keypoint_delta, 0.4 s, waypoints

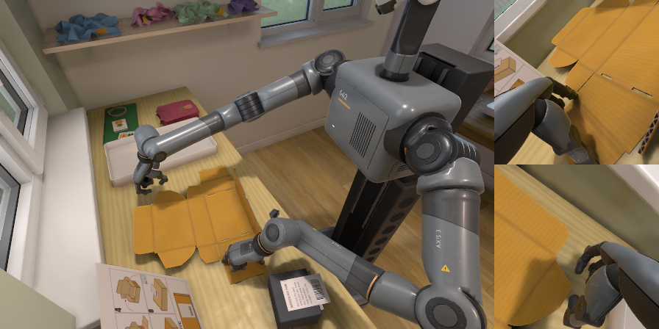R -356 711 637, 32 93 15, -90 35 -26, 21, tips 17 20 108, 26 72 109, 6 44 75, -13 40 67. L -31 769 368, -1 100 0, 100 1 5, 72, tips 17 14 121, 29 -105 124, 6 -44 75, -13 -40 67. Base. Camera 783, -1 69 73, 100 2 0

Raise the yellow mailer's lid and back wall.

R498500499504499502496502500t500500500i500500500m500500499r500500501 L499498500498499500506501500t501496501i500499500m500500501r500500501
